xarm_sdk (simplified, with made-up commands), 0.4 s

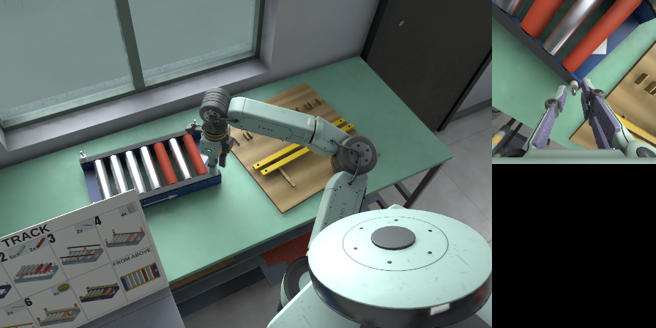R 672 -99 95, 0 1 -100, 42 -91 -1, 26. Base. Camera 132 344 1083, 40 -42 -81, -67 -74 5
arm.set_servo_cartesian([672.2, -98.8, 94.6, -179.6, 0.0, 24.6])
arm.set_gripper_position(182)
base.move(0.0, 0.0, 0.0)

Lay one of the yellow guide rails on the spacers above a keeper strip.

arm.set_servo_cartesian([664.8, -134.5, 125.2, -179.6, -0.1, 11.3])
base.move(-0.1, 0.0, 0.0)
